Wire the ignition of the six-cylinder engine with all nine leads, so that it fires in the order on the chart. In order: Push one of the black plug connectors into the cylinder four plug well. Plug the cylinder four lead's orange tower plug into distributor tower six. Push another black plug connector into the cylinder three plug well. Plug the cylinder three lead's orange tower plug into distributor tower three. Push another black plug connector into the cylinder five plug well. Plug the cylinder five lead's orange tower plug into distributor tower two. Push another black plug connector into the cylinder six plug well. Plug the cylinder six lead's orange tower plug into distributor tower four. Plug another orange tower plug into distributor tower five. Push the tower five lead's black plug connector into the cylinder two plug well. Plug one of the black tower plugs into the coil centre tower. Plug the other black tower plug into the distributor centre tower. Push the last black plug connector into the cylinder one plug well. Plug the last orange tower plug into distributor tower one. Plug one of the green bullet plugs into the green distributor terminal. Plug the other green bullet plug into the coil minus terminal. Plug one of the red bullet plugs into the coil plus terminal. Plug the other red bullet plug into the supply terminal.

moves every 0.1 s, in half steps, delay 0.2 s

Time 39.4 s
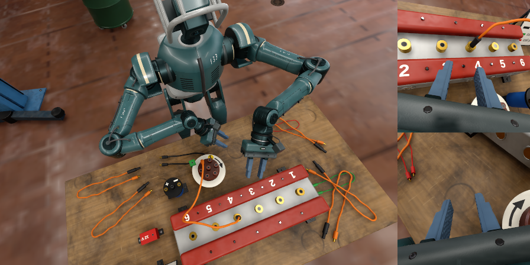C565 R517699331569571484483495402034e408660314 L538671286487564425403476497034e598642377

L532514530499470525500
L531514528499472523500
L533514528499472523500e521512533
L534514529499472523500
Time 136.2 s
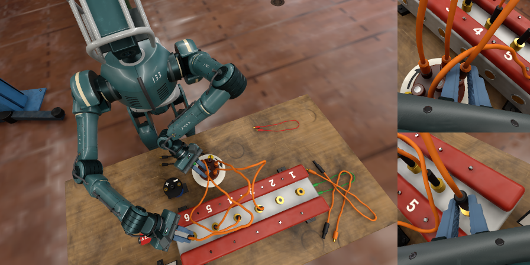C565 R479689238567570476466500406015e382669292 L495688292566560454442500418014e515613345

R504508499 L502508499
R508514498 L502518499499500498500
R510518497 L502520499
R507514496 L502514499
R504512499 L500512500
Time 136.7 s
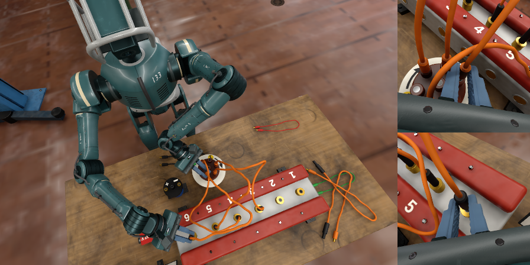C565 R480691237567570476466500406015e383670292 L496691292566559454442501418014e515615344

R502510499 L500512500
R500514500 L500510500
R500518500
R500520500 L500506500
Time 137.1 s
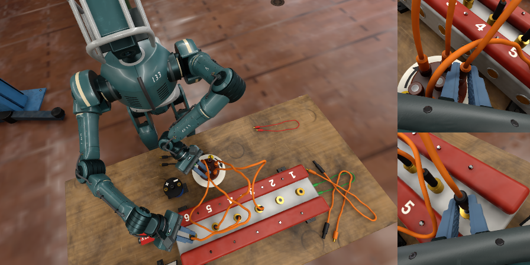C565 R481693237568569475466500406015e384671293 L496692292566559454442500418014e514616343

hold
hold
R500510500
R500502500
R498498501
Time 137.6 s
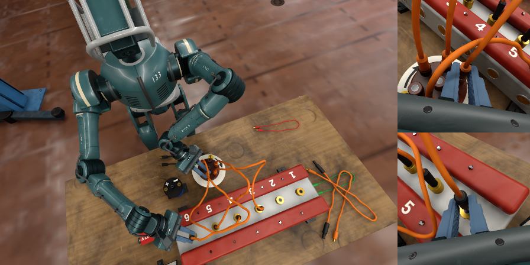C565 R480693237568569475466500406015e383671293 L496693292567558453442500418014e514617343

R496494501
R496496501
R498502501
R498512501
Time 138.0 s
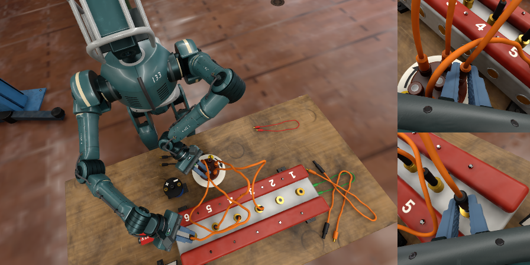C565 R480692237567570475466500406015e384671293 L496693292567558454443501418014e514617343

R500514500
R500510500
hold
hold
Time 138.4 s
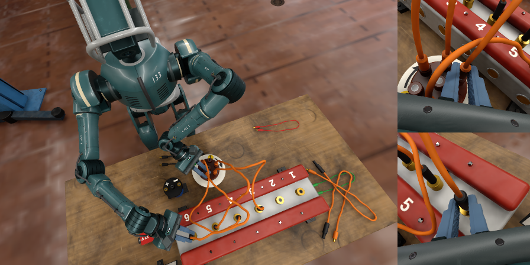C565 R480694237567570475466500406015e383671293 L496693292567558454443501418014e514616343

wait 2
R500514500
R500528500
R500538500
R502540499
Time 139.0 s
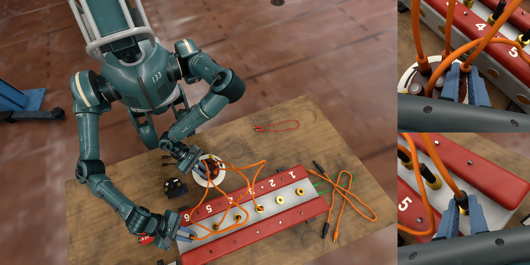C565 R480695237567570475466500406015e383672293 L496693292567558454442500418014e514616343

R502548499
R502550499
R500544500
R499538498
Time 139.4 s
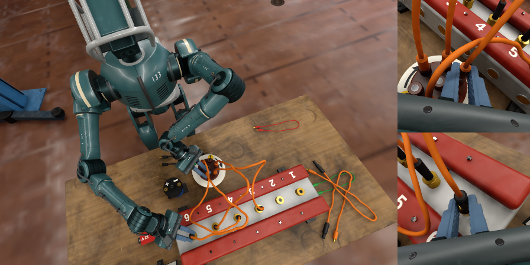C565 R480698237569568475466500406015e382675294 L496693292567558453442500418014e514617343

R500518500504500507500
R500500500
R500496500
R500494500
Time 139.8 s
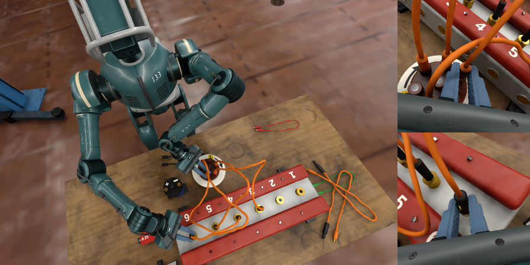C565 R480698237569568475466500406015e382675294 L496693292567558453442500418014e514617343

hold
hold
R500500500 L500518500
R500504500 L500530500
R498506501 L500536500
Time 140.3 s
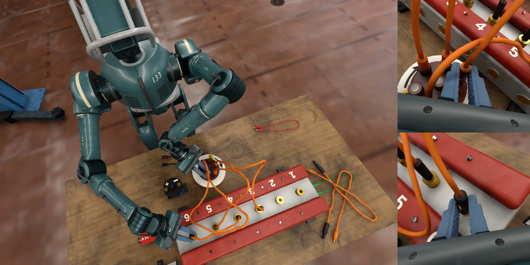C565 R480698237568570476466500406015e383674294 L496693292567559454443501418014e514616343

L500542500
L500536500
R500506500 L500532500
L500516500e503498503
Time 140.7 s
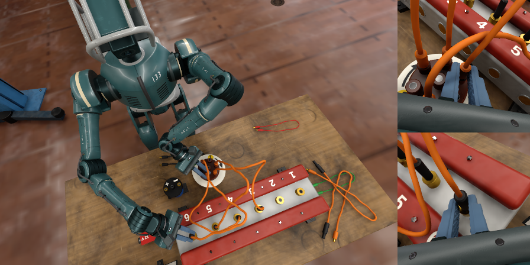C565 R480698237568569475466499406015e383674294 L496695292568556453443500418014e513619341

L500500500e507486510
L500496500
hold
hold
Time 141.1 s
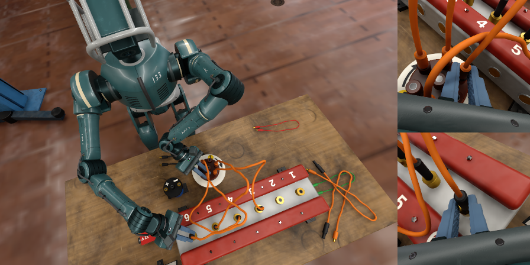C565 R480698237568569475466500406015e383674294 L496695292567558453442500418014e513618342

L500500500
R498506501501500502510 L500504500500500500510
L500506500
hold
hold
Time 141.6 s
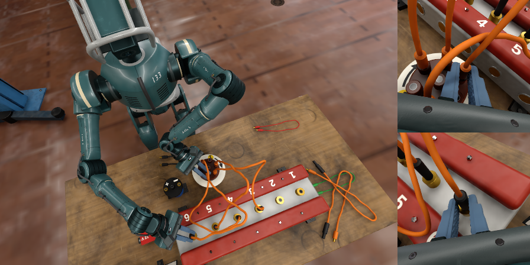C565 R480699237568570476466500406020e383674294 L496695292566559454442500418018e514618342

L498500501
R496496501 L497496503
R492492502 L492492507
R483482505 L485482511
R473472508 L477474515
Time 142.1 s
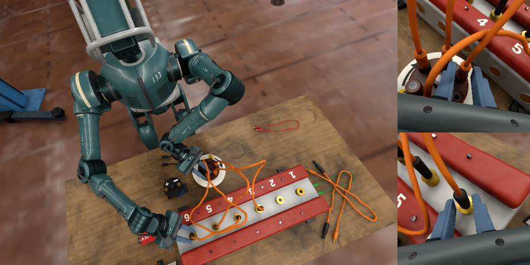C565 R479699238567570476466500406025e383674294 L495695292566559454442501418024e514618342

R464460511e458486494 L469462522
R460448514e454478493 L461456529
R455440518 L455446530
R451434519 L452442533
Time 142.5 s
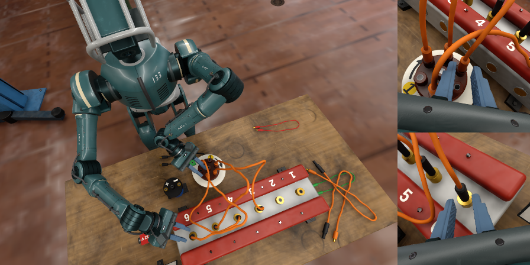C565 R474693239567570475466500406025e377673293 L491690296566559454442500418024e512615343

R449432518 L452438533e471462513
R451430517 L454436533e461448522
R453428518 L455436530e457440530
R457428517 L455436530e453438537
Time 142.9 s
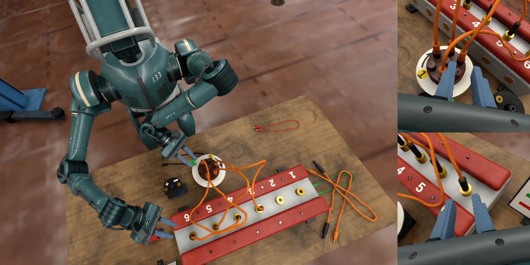C565 R464679243567570475466500406025e367668292 L481677303566559453442500418024e507607345

R460426514 L455436530e454442541
R464424513 L453436531e453444545
R466422512 L457440530500498500500e458450546
R469422514 L464446526e467464537
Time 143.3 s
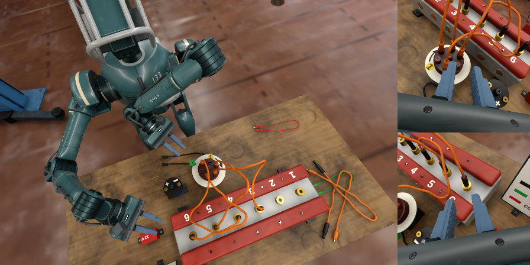C565 R455664246567570476466500406025e360662292 L471663309566559453442500418024e497594353

R470422511 L474462518
R469422509 L485476511
R472428511 L493490504
R474436510
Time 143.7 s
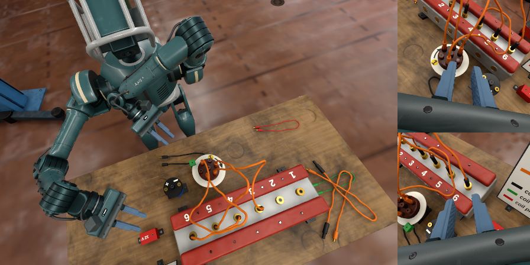C565 R447647249567570475466500406025e358653291 L463652315566559454443500418024e490586361

R481452508 L500500500
R489470505
R496488501
hold
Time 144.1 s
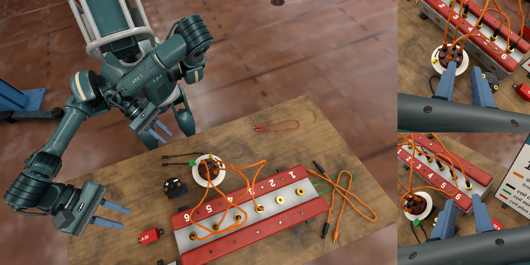C565 R442633251567570475465500406025e358646291 L462651316566559454443501418024e490586361

hold
R500500500
hold
B500502502
B500506506
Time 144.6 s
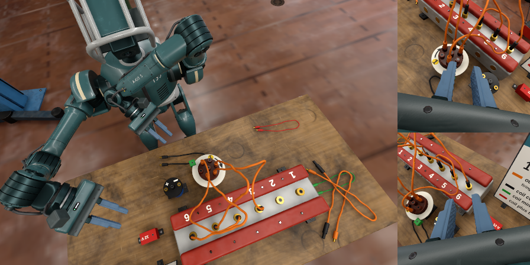C565 R441631251567570475465500406025e358645291 L462651316566559454443501418024e490586361

B500511511
B501515515
B501520519
B501524522
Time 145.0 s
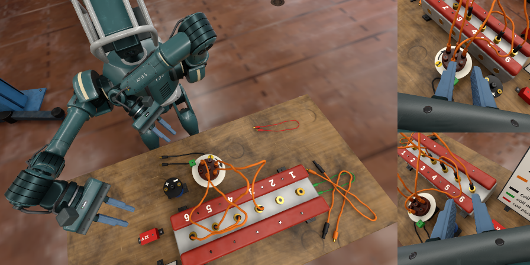C565 R447631253568570477468500405025e362645291 L467651318567559456445501417024e493586363

B500527526
B500530529
B500533531
B500535533
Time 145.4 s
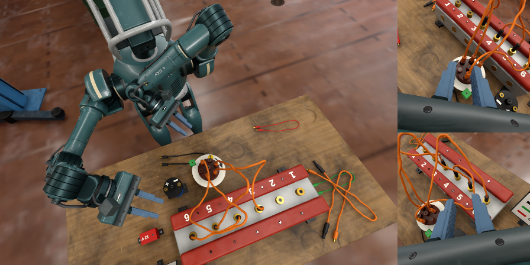C565 R468631258569570482474500403025e378645290 L482651324570559460451501413024e504586371

B500536535
B500537536
B501538537
B501538536
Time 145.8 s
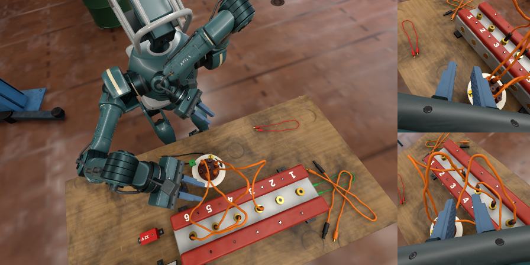C565 R496631269570570489484500401025e403645292 L504651336574559468460501409024e520586384

B500538536
B500537535
B500535533
B500532531
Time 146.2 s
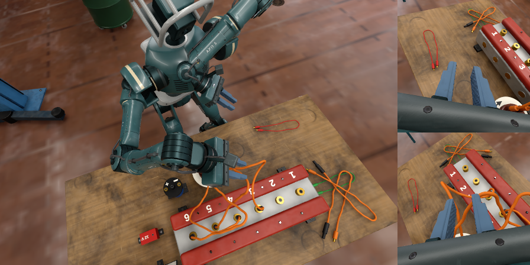C565 R525631283571570497495500400025e430645296 L525651351577559476470501405024e536586400

B500529529
B501526526
B501523522
B500520518
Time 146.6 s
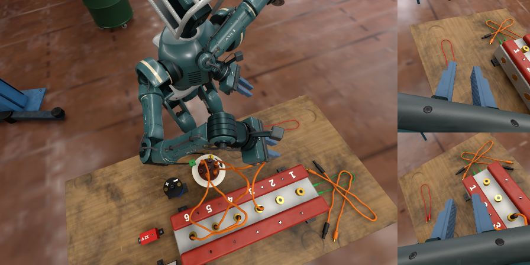C565 R548631297571570503504500400025e453645302 L542651365579559483479500402024e549586416

B500515514
B500511510
B501506506
B501503504
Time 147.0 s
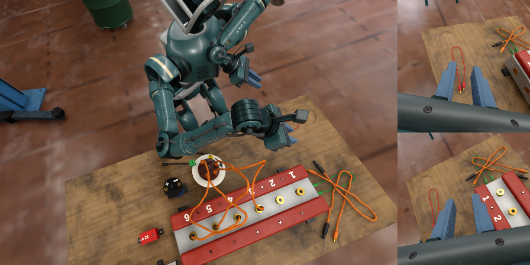C565 R560631307571570507509500400025e466645306 L551651374580559487484500401024e556586426

B505504507
B511510514
B519517523
R507502502500498500500 B525523531
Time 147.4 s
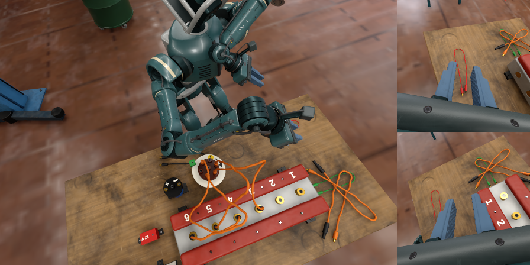C565 R564631308571570508511500401025e471645307 L554651375580559489485501401024e558586428

B530528538
B534532544
B537535548
B538537550
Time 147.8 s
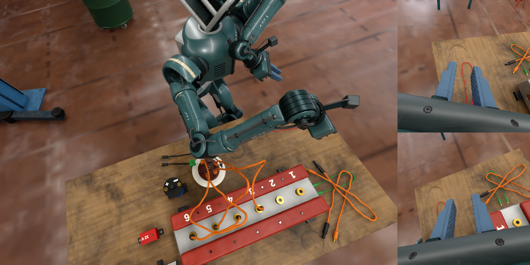C565 R591631317570570516522500402025e495645306 L574651382581559497495501400024e571586435

B539538551
B539537552
B538536550
B535534546
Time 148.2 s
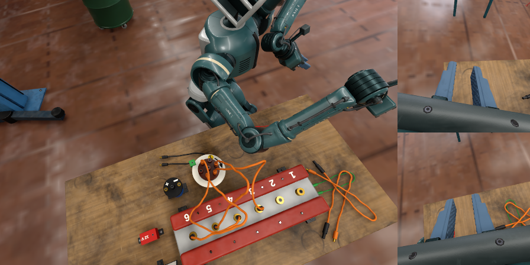C565 R631631336567570526536500407025e536645310 L604651398580559509510501401024e593586448

B532530541
B527525536
B522520529
R498500499 B516514520
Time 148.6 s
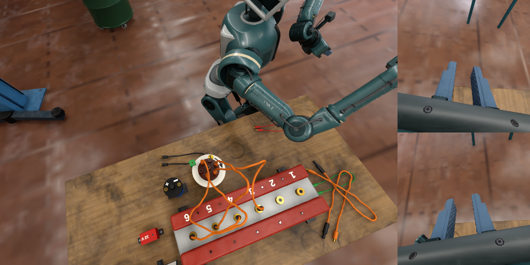C565 R663631357563570535548500412025e574645319 L628651415578559519524500403024e611586464

B509508511
hold
hold
hold
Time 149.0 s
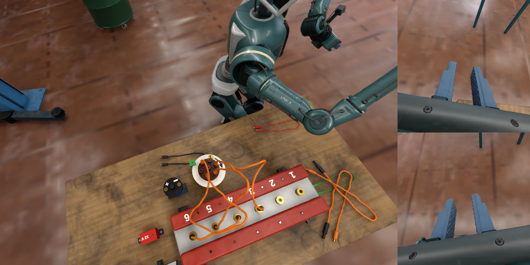C565 R675632366561570538553500415025e591645325 L637651422577559523529500404024e618586472

hold
hold
hold
hold
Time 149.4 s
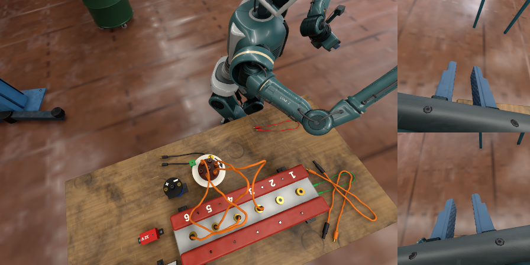C565 R674631366561570538553500415025e591645325 L636651422577559523529501404024e618586472

R496506495501502504500 L503504495501504502514
R490516488500504508500 L505510488499508504500
R480532477500510515500 L510520476500516508500
R473546464500514521500 L512528465501524510500
R466554456500518527500 L514532458502530512500
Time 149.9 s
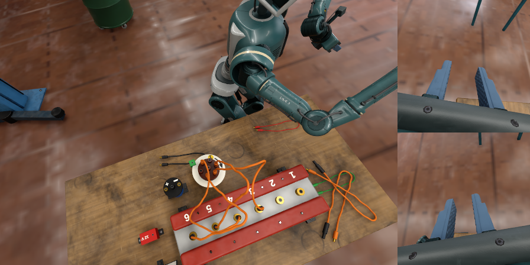C565 R673634364559572537551502414025e590646325 L637652420577561520525501403038e619587472

R463558455500520529500 L516534456502534512500
R461560453501520531500 L513534454502534512500
R458562452501520531500 L511534453501534510500
R458562450501520531500 L509532453500536508500
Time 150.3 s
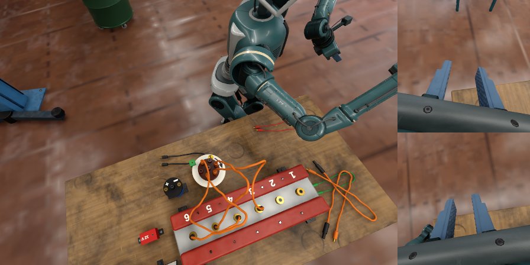C565 R665645355548582529537511408025e585648321 L640659411574567504502504400038e625591472

R458562450501520531500 L506530457500536508500
R458560452502520533500 L502528460500534508500e521518506
R459560454502520533500e475500487 L502528460500534506500
R458560452501520531500e470490484 L501528460499536504500
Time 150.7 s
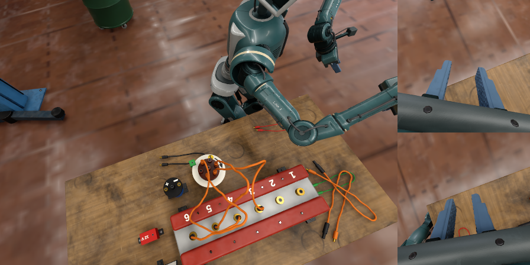C565 R656659344532592524519519404025e579651317 L642666401568572486476504403038e631596472

R458560450501520531500e471496486 L497526461499536504500
R459558454501520531500e476494489 L495526464501536504500
R460556456501520531500e481496491 L493526464501536504500
R459554454500520529500e483500493 L492524465499536502500
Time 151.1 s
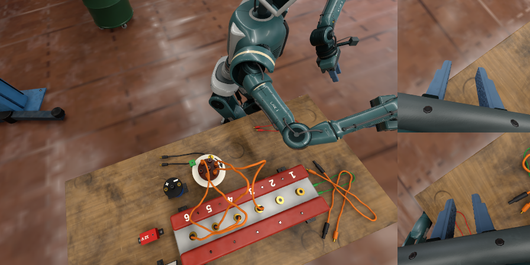C565 R647671334513597522499522402025e573651314 L642672393560574469452502412038e635600473

R459558454500520529500e481502493 L490522466498536501500
R456560453501520531500e490498495 L486522469500536500500
R456558453501520531500 L485522471499534498500
R459556454501520531500e498502499 L486522473498534499500
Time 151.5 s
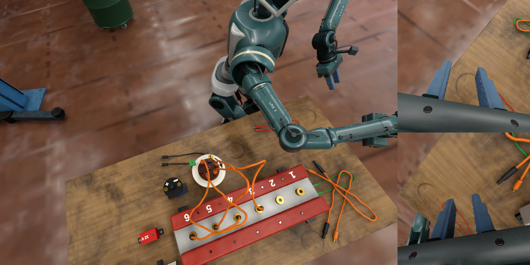C565 R638683324495597522480520404025e569651313 L640677385548575455430502428038e639606474

R459558454499520532500e500500500 L484520476498536499500
R460556456499520532500e507504502 L481518479498536499500
R458556456501520531500e509508503 L479520479497534497500
R458556456501520531500e516510506 L477520480497534497500
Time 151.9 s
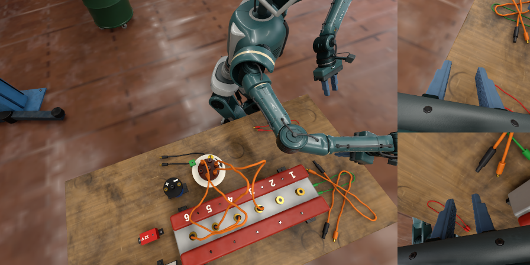C565 R628696314476594524461514409025e568651312 L636681380536574443414502449038e643610474

R460556458500520529500e517514507 L476518482495534497500
R466556464499516525500 L476516484494534495500
R475554472499512519500 L473520487494534495500
R484554482500508513500 L474522489494534495500
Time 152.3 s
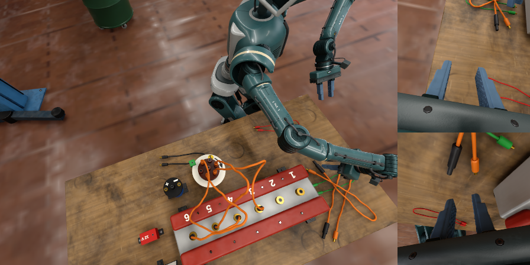C565 R619708305460586530446504416025e571654314 L632685376522571433404503472038e645614475

R493554492 L477528492494530495500
R499542498 L482540495497522497500
R500526500500500500500 L486548496498516499500
R500512500 L493544498
